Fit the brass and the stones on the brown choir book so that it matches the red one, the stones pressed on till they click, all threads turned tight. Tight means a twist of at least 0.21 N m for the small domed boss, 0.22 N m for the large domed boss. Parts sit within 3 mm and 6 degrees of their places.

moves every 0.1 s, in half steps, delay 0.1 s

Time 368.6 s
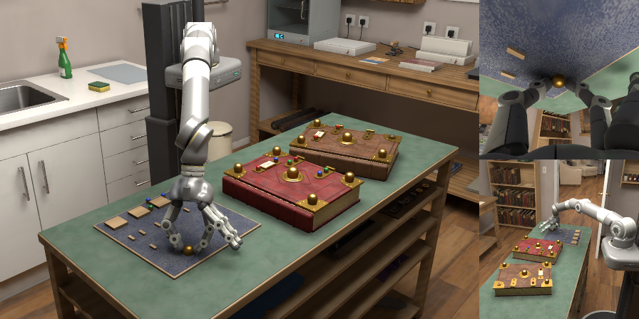C525 R466679514494591460599500485023t500475676i530624657m500521678r470624657e467583635

Rt500516494i500492506r500492506
R502500499t500517494i500492506r500492506
R502494499i500492506m500476490r500492506
R500486500t500514495i500492505m500480492r500492505
R500478500t500509497i500492505m500487495r500492505
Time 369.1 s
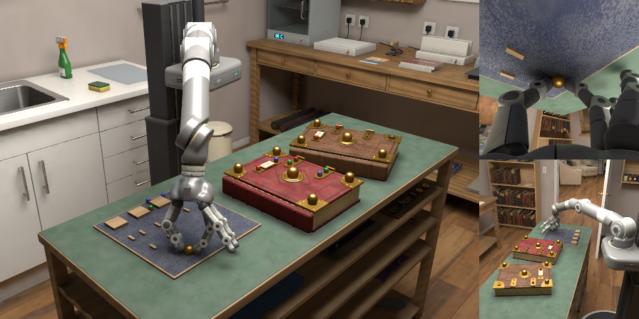C525 R467679514495592460599499485020t500476675i530612666m500519677r470612667e467584635

R498472501t500506498i500492505m500490496r500492505
R500468500t500507498i500492505m500488496r500492505
R499472498t500509497i500492505m500485494r500492505
Rt500511496i500492504m500482493r500492504
Rt500513496i500494503m500480492
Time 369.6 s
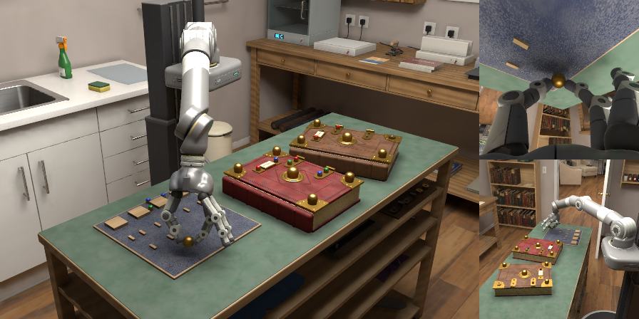C525 R466672514495591460599499485021t500475675i530600674m500520678r470600674e467578635

Rt500515495m500478491
R501498502t500516494i500498501m500476489r500498501
hold
Ri500499500m500476490
hold
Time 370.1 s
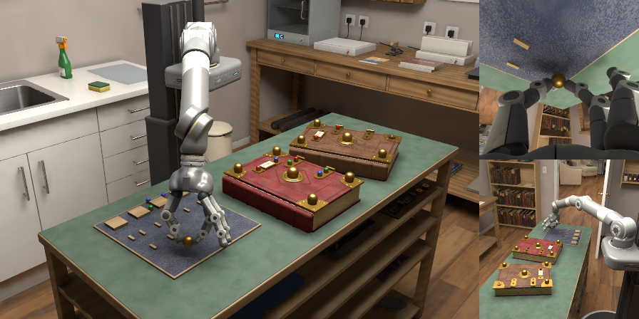C525 R466672514495591460599499485020t500476675i530595676m500519677r470595676e467578635

R500496500
R503482503500498500500
R507468508
R520456520500494500500
R536454534500490500500
R554460551500486500500
